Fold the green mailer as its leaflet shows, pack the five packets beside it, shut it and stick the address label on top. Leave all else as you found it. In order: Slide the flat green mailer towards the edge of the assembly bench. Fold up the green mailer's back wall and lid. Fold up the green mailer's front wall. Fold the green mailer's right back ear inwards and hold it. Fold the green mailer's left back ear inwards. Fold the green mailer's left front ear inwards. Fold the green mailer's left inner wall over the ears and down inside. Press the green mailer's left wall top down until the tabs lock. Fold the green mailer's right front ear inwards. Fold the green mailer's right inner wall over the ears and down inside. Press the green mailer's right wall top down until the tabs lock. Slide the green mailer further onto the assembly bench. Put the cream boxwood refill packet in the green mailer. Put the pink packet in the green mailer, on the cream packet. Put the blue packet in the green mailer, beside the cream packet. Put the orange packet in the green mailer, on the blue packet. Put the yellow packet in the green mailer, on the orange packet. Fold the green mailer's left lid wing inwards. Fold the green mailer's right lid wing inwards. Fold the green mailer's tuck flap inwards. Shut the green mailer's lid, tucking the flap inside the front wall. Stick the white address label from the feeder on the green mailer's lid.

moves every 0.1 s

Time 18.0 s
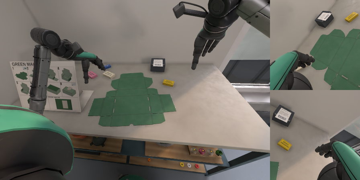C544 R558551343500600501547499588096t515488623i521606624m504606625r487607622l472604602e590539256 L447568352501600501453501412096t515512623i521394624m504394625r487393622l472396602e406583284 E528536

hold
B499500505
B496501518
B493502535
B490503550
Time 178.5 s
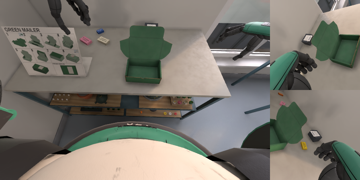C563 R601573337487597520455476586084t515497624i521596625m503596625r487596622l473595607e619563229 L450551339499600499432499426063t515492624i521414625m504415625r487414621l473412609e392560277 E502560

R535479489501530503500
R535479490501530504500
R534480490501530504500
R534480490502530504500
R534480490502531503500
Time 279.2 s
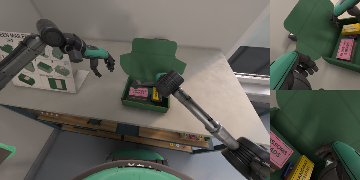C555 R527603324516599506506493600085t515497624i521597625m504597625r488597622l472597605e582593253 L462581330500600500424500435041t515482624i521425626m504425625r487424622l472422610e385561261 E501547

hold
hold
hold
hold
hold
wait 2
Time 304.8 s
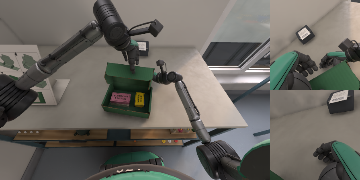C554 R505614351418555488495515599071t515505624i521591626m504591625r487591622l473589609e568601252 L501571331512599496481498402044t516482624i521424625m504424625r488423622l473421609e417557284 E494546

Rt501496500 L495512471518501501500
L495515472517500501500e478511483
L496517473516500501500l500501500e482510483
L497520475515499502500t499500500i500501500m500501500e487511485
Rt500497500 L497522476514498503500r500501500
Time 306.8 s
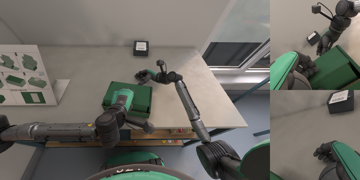C554 R505614352418555488495515599072t515504624i521591626m504591625r487591622l473589609e568600252 L496600306510593536484537409037t514479624i521429625m504427624r488428622l473428609e402573263 E494546

hold
L499500501t500494499r500501500e499497502
L498501495498501499500t500498500m500501500e495496499
L496504488496502499500t500501500i500499500m500499500r500499500l500499500
L495509483t500503500r500498500l500498500
Rt500501500 L496514484t500502500m500501499r500499500l500499500
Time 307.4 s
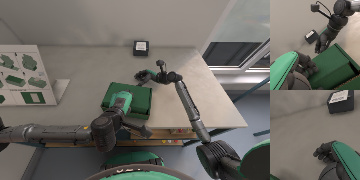C554 R505614351418556488495515599076t515500624i521591626m504591625r487591622l473589609e568601252 L495602302511594533483535408039t514479624i521428625m504424625r488428622l473428609e399573261 E494546

Rt500503500 L498515489t500502500r500499500l500499500
L499516493t500509501i500496500m500498500r500496500l500496500
L500515497t501519502i500494500m500494500r500492500l500490500
L500513500t501525504i500493501m500494501
Lt502530504m500494501
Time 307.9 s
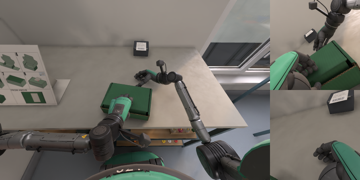C553 R505614352418556488496515599073t515503624i521591626m504591625r487591622l473589609e569601252 L494604299512593534483535408032t514467620i521422625m504419624r488421622l473419609e398574260 E494546

Lt502535504m500498501
R500500501 Lt503538503m500502500
Lt503540502
Lt504539500
Lt505534499
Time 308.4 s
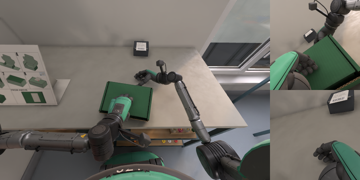C553 R505614352418556488496515599073t515503624i521591626m504591625r487591622l473589609e568601253 L494605298511594531483533407064t515499624i521420626m504420625r488419622l473417609e398574260 E494546

Lt501492501i500504500m500501501
Lt500460499i500512498m501506499
Lt501443492i499520496m501510498
Lt503448485i499521495m501511497
L500495501t501474492i500510498m500506499r500506500l500506500
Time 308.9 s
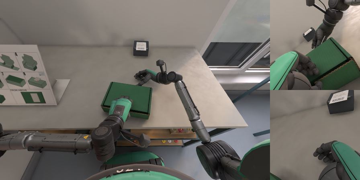C554 R505614351418556488496515599072t515504624i521591626m504591625r487591622l473589609e568601252 L494607299511594533483534408011t518459619i520438622m505429623r488419622l473417609e398575259 E494546

L499488502499500500500t500491498i500509499m500509500r500512500l500512500
L500483504t497531509i501484504m499496503r500506500l500506500e500493508
Rt500498500 L500483505t497532508i501485503
Rt499497500 L501483506t498524505
L502482508
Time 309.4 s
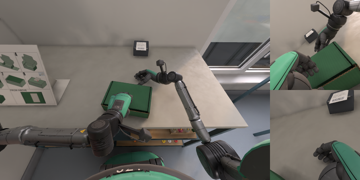C554 R505614351418556488495515599072t515504624i521591626m504591625r487591622l473589609e568601252 L494600300511594532483533407038t515480625i521428625m504428625r488427622l473425609e399572262 E494546

L503484507t500499500
Rt500498500 L502491504
L500497501
Rt500498500
hold
hold
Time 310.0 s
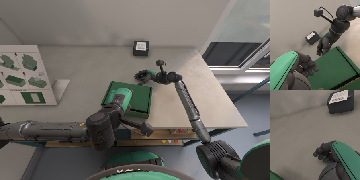C554 R505614351418556488496515599074t515502625i521591626m504591625r487591622l473589609e568601252 L495595302511594532483534407038t515479625i521427625m504427625r488426622l473424609e400571264 E494546

hold
R501485506t500504500i500496500m500495500r500495500l499497500 L495491519496506501500t500494500i500504500m500505500r500505500l499505500
R502470513501501499500t500510500i500490500m500489500r500492500l499494500 L488480536492512501500t500489500i500510500r500511500l499510500
R504461523504502496500t500511500i500489500m500488500r500488500l499491500 L472470536489518501500t500495500i500511501m500506500r500505500l500510500e462452490
R504461529508502492500t500511500i500489500m500488500r500488500 L457465526487521501500t500495500i500504500m500506500r500506500l500505500
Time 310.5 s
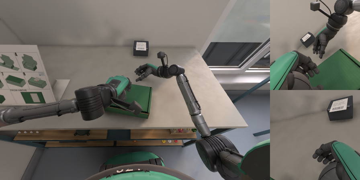C554 R506604356419558490497513599057t515510625i521582626m504582625r487583622l473582610e568598258 L490589312513597521468524408023t515472625i521435625m504432626r488434622l472433609e391560263 E494546

R504466534514504487500t500510500i500488500m500488500r500488500l500492499 L448462523487520502500t500497500i500503500m500506500l500502500
R504474536519506482500t500510500i500495500m500495500r500495500l500497500 L448464525489517503500t501492498i499503499m500502499l500501500
R505479539522508480500t500508500i500494500m500495500r500495500l500496500 L456470522491513503500t500499500i500502500m500502500
R504481540523508479500t501508499i500494499m500497500l500497500 L467478517493510503500t499500500
R503483540523508479500t500500499i500497500m500498500r500498500l500499500 L482488509496506502500t500502500
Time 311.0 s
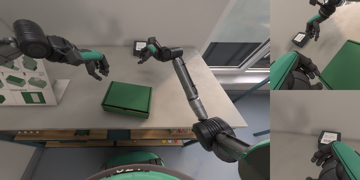C554 R509591377441578520507480598032t515523625i521570626m504571625r487571622l472575609e567592271 L466574323509600499443505418015t515468624i521438625m504438625r488437622l473435609e380543254 E494546

R503483540523508479500t500505499i500496499m500498500l500498500
R503483539523508479500t499499500i500501500m500501500 L499499500
R503483539523508479500i500501500e492487518 Lt500500501
R503485540523508479500m500501500e495483520
R503486540522507480500e492483520
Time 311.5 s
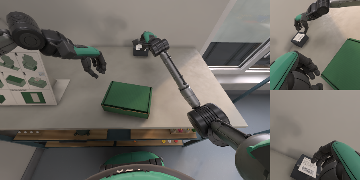C554 R513582400477578558504441581031t515524624i521569625m504570625r487571622l472573609e563585281 L465573324509600498441504419016t515469625i521438625m504438626r488437622l473435609e380543254 E494546

R502488533519506483500e490485516
R501491524514505487500e492488512
R500495513509503492500e495493507
Re498498502
hold
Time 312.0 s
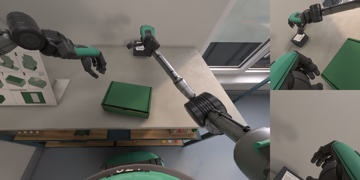C554 R514577411497567574496426567031t515524624i521570625m504570625r487571622l472573609e560580286 L465573324509600498441504419016t515468625i521438625m504438626r488437622l473435609e380543254 E494546

hold
hold
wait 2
L500501500
hold
hold
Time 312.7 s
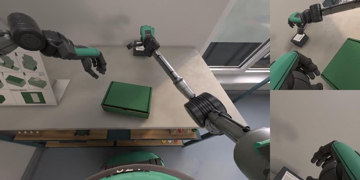C554 R514578411496567574496425567031t515524624i521570625m504570625r487571622l472573609e560580286 L465573324509600498441504419016t515468625i521438625m504438626r488437622l473435609e380543254 E494546

hold
R500502500e496505499 L500502500
R500510500e488517496 L500509501e502519503
R500521500499500500500e482530494 L500519501499500500500e503537505
R500528501e480537494 L500526501e504545505
R500529502e481537494 L500528501e503544505
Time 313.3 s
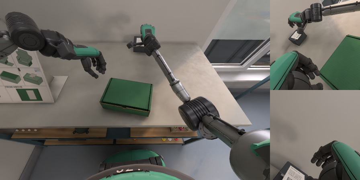C555 R514579409496568574496426567031t515524624i521570625m504570625r487571622l472573609e554584281 L465574321509600497441503419015t515468625i521438625m504438626r488437622l473435609e381549253 E494546

R500524501e483535496 L500524500e503541505
R501518499e485533497 L500519499e503539506
R501508498e487531500 L501511498e503535509
R500499499501500500500e488518500 L500503498501500500500e504523507
Re493505499 L500498499
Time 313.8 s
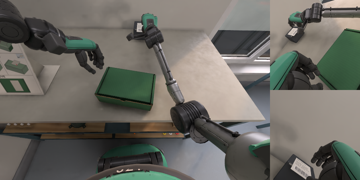C558 R515574402496567574496426567031t515524624i521570625m504570625r487571622l472573609e547586274 L465569315509600498441503419015t515468625i521438625m504438626r488437622l473435609e383554250 E494546

hold
hold
hold
hold
Re515498505
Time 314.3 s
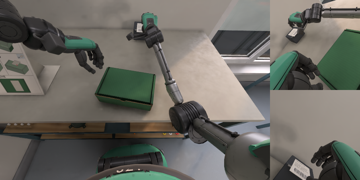C558 R515574403496567574496426567031t515524624i521570625m504570625r487571622l472573609e546586274 L465569316509600498441504419015t515468625i521438625m504438626r488437622l473435609e383554250 E494546

Re529495510
R501499499e535491512
Re534488512
Re533484513
Re531481513
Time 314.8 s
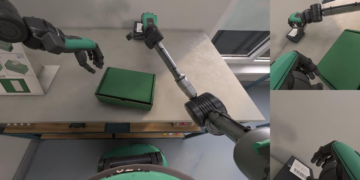C558 R515573403497567575496425566031t515524624i521570625m504570625r487571622l472573609e562581280 L465569316509600498441504419015t515468625i521438625m504438626r488437622l473435609e383554250 E494546

R500500500e528479514
R500500500e526477513
Re524475513
Re521472513
Re515479509
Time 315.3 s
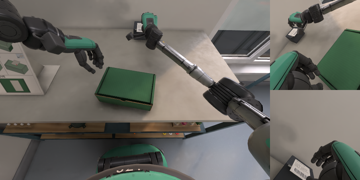C558 R515574403497567575496425566031t515524624i521570625m504570625r487571622l472573609e575569287 L465569316509600498441504419015t515468625i521438625m504438626r488437622l473435609e383554250 E494546

R501500500
hold
hold
R500509500506499501500t500501500i500499500m500498500r500498500l500498500
R501520502513499502500t501503500i500498500m500499500r500496500l500497500
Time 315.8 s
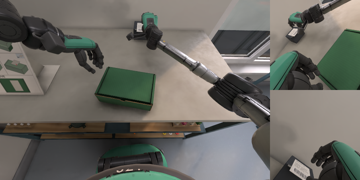C558 R515574403496564576496424564031t515524624i521569625m504570625r487571622l472572609e576567287 L465569316509600498441504419015t515468625i521438625m504438626r488437622l473435609e383554250 E494546

R501530506517500502500t500501500m500498500r500498500l500498500e485521490
R500532510519500502500t500502500r500498500l500498500e478514496
R497525513515499501500t500500501i500499500m500498500
R497513516508499500500t500502500i500498500m500499500r500498500l500498500
R498503518t501508498i500495499m500498499
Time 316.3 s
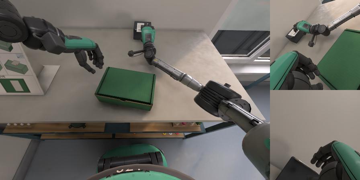C558 R515586410494543590497410543026t515526625i521567625m504568625r487567622l473569609e566573286 L465569316509600498441504419015t515468625i521438625m504438626r488437622l473435609e383554250 E494546

R499502518501500500500t500504500i500496500m500496500r500497500l500497500
R499501513t500503500i500496500m500495500r500495500l500495500
Rt499501501i500497500r500495500l500495500
Rt500503500i500496500m500495500r500495500l500494500
R500499499i500496500m500495500r500495500l500494500
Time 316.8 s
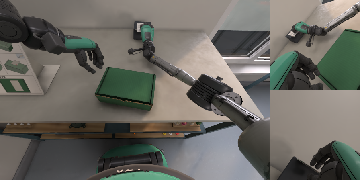C558 R515587415494542590497409542015t515532624i521561625m504562625r487561622l473563609e560570290 L465569316509600498441504419015t515468625i521438625m504438626r488437622l473435609e383554250 E494546

Rt500504500i500496500m500495500r500495500l500494500
Ri500496500m500495500r500495500l500494500
Rt500503500i500496500m500495500r500495500l500494500
Rt500504500i500501500m500500499r500494500
Rt500504500m500501499r501499500
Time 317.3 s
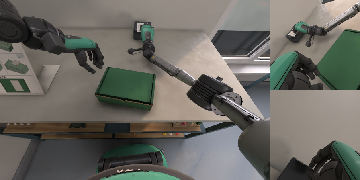C558 R515586415494542590498409542005t515537624i521557626m504557626r487555622l472554610e560570290 L465569316509600498441504419015t515468625i521438625m504438626r488437622l473435609e383554250 E494546

Rt500504500r501500499
Rt500504500
Rt500504500
Rt500503499i500497499m500499500l500502500
Rt501508496i499494498m500497499r500498499
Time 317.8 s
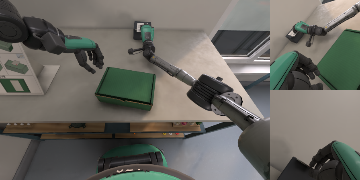C558 R515587415494542590497409542002t516542624i521558625m504558625r488556622l473554609e560570290 L465569316509600498441504419015t515468625i521438625m504438626r488437622l473435609e383554250 E494546

Rt501514493i499491497m500495498r500497499
Rt501513494
hold
Rt501511496r501496499
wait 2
R500496501
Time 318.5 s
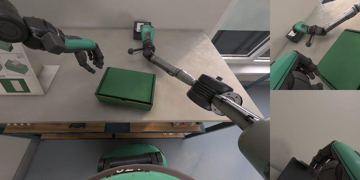C558 R515586415494542591497409542000t515544623i521557625m503557625r488555622l473555610e560570290 L465569316509600498441504419015t515468625i521438625m504438626r488437622l473435609e383554250 E494546

R500491501
R501485503
R501482505m501496499l500499500
R501478506i500492497r500498499
R501477508t501509496
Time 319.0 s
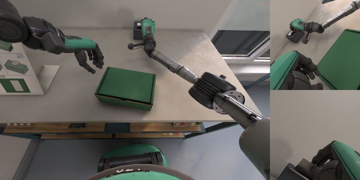C558 R515579417494542590497409542000t516545622i521556625m504556625r488552621l473555610e561568291 L465569316509600498441504419015t515468625i521438625m504438626r488437622l473435609e383554250 E494546

R500476510
R500475509m500496498
R500476508
R501475507
R500474504
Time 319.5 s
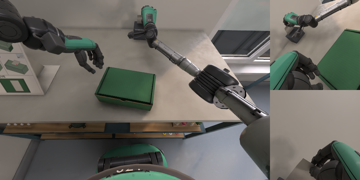C558 R515567421494542590498409542000t516545622i521556625m504556625r488552621l473554610e560563293 L465569316509600498441504419015t515468625i521438625m504438626r488437622l473435609e383554250 E494546

R500472501
R500481500
hold
hold
hold
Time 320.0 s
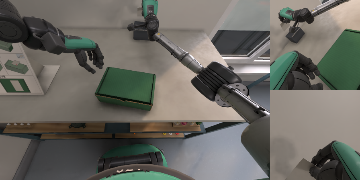C558 R515559422494542590497409542000t516545622i521556625m504556625r488552621l473554610e561561294 L465569316509600498441504419015t515468625i521438625m504438626r488437622l473435609e383554250 E494546

B496501500
B485503500
B469507500
B456510499
Rt500508497m500496498 B449512499
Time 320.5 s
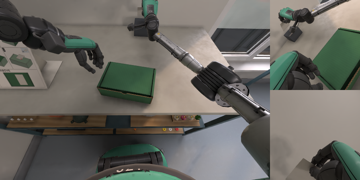C559 R515560422494543590498410543000t516545622i521556625m504556625r488552621l473554610e561561293 L465569315509600498441503419015t515468625i521438625m504438626r488437622l473435609e383554249 E494546

B450512499
B458510500
B472506500
hold
hold
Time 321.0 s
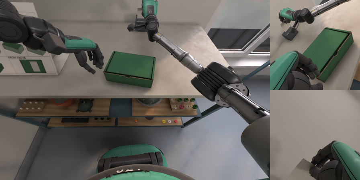C558 R515558422494542591497409542000t516545623i521556625m504556625r488552621l473554610e561562295 L466569316509600499441504419015t515468625i521438625m504438626r488437622l473435609e383555252 E494546

hold
hold
R500496497
hold
hold
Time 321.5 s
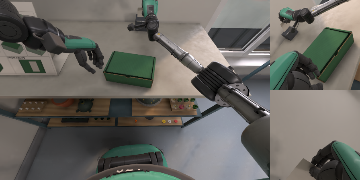C558 R515559422494542590498409542000t516545623i521556625m504556625r488552621l473554610e561561295 L465569316509600498441504419015t515468625i521438625m504438626r488437622l473435609e383554251 E494546

hold
hold
hold
R500499497 L500499501
R498500485 L499499509499497501500
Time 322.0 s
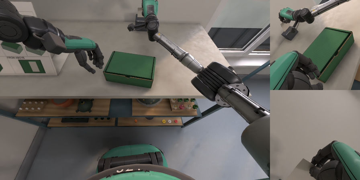C558 R515559422494542590498409542000t516545623i521556625m504556625r488552621l473554610e562562294 L465569316509600498441504419015t515468625i521438625m504438626r488437622l473435609e383554251 E494546

R495501471500501500500 L498498519498494501500
R493502457500502500500t500508497m500495497 L497496529497491502500
R491502447500503500500e527522480 L497495536496489502500
R490502442500503500500e525520479 L501496539496488502500
R490503441500502500500e520518479 L506497538497489502500
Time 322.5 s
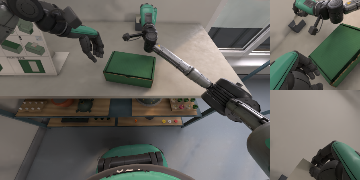C558 R511560399497542591499409542000t516545623i521556625m503555624r488552621l473554610e574572285 L465567331507600493455497411015t515468625i521438625m504438626r488437622l473435609e391554262 E494546

R490503442500502500500e516517479 L513499536498493502500
R490502441500503500500e512516480 L519500534
R489502441500503500500e509516481 L524501531
R490502442500503500500e506515482 L525501528
R490503442e504515482 L522502522
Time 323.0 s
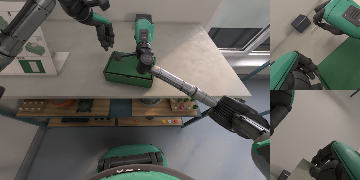C558 R506562369501542591501409542000t516545623i521556625m503555624r488552621l473554610e580581274 L474568348506599491461494408015t515468625i521438625m504438626r488437622l473435609e406552276 E494546

R490502441500503500500e501515482 L516501517
R489502441e497515483 L509500509
R489501443500503500500e495514484
R491502453
R494501466500502500500
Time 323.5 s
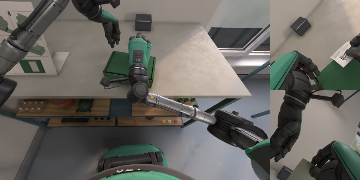C558 R501563340505542590503409542000t516545623i521556625m503555624r488552621l473554610e579588266 L479568353506599492461494408015t515468625i521438625m504438626r488437622l473435609e411552279 E494546

R497500482
hold
hold
R500500500
hold
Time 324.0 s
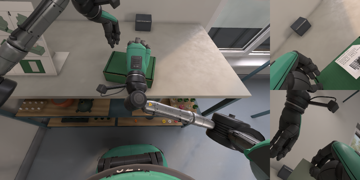C558 R500563335506542590503409542000t516545623i521556625m503555624r488552621l473554610e578589264 L479568353506599492461495408015t515468625i521438625m504438626r488437622l473435609e410552279 E494546

hold
hold
R499500499 L500499499
hold
hold
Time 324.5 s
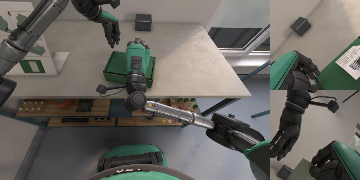C558 R500563335506542590503409542000t516545623i521556625m503555624r488552621l473554610e578589264 L479568352506599492461495408015t515468625i521438625m504438626r488437622l473435609e410552279 E494546

hold
R501508502i499491497m501496498
R501515503
R501516502
R500513500
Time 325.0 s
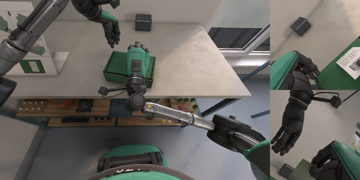C558 R501568336506542590503409542000t515544623i520555625m504555624r488552621l473554610e579590263 L479568352506599492461495408015t515468625i521438625m504438626r488437622l473435609e410552279 E494546

R499513494501500499500
R498514490502500499500 L502500500
R498515489502500500500e502502495 L512503498
R498515490502500500500e502501496 L525506497
R499513493503500500500 L537510495
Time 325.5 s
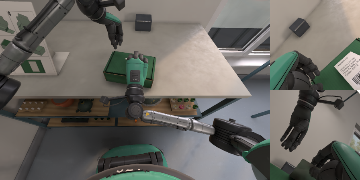C558 R500575332506540592502408540000t515544623i520555625m504555624r488552621l473554610e580591260 L484569352506599492461495408015t515468625i521438625m504438626r488437622l473435609e413552280 E494546

R500511495 L545512494
R500506497501500500500 L546518492
L541522491
L528524491
L515521492
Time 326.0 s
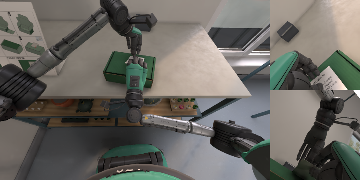C558 R499579331506538592502407538000t515544623i520555625m504555624r488552621l473554610e580591259 L504579348506599492461494408015t515468625i521438625m504438626r488437622l473435609e425556283 E494546

L505514495
hold
hold
hold
R500499503
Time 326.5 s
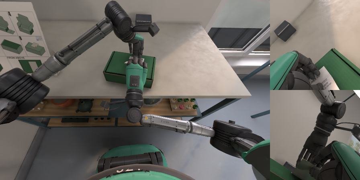C558 R499579331506538592502407538000t515544623i520555625m504555624r488552621l473554610e580591259 L506582347506599492461495408015t515468625i521438625m504438626r488437622l473435609e425558283 E494546

R501499505
R501499504
hold
hold
hold
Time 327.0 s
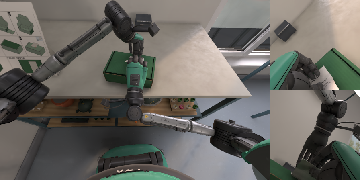C558 R500578332506538592502407538000t515544623i520555625m504555624r488552621l473554610e580591259 L506582347506599492461495408015t515468625i521438625m504438626r488437622l473435609e425558283 E494546

R499500497
R499500494 Lt500501499
hold
R500499497
hold
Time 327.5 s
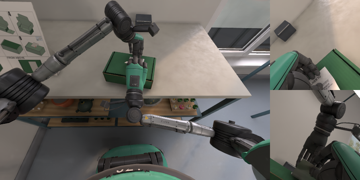C558 R499578331506538592502407538000t515544623i520555625m504555624r488552621l473554610e580591259 L506582347506599492461495408016t515469624i521438625m504438626r488437622l473435609e425558283 E494546

hold
L501500500t500500501
L501502500
L500505499
L500507499
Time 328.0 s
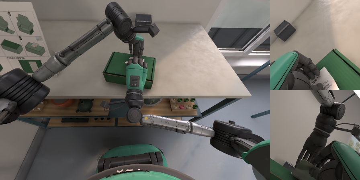C558 R499578331506538592502407538000t515544623i520555625m504555624r488552621l473554610e580591259 L506583347506599492461495408016t515469625i521438625m504438626r488437622l473435609e425559282 E494546

L500507499
L500507500
L500507499m500498501
hold
Lm500497502
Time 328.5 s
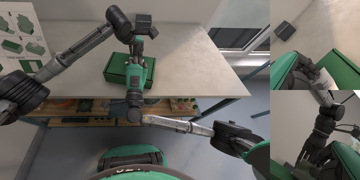C558 R500578331506538592502407538000t515544623i520555625m504555624r488552621l473554610e580591259 L506584347506600493461496408015t515469625i521439625m504440624r488437622l473435609e425560282 E494546

Li499499501m501496502
hold
L499507499i499498500
R499500498 L499508499i500498500m500495502
R499500496
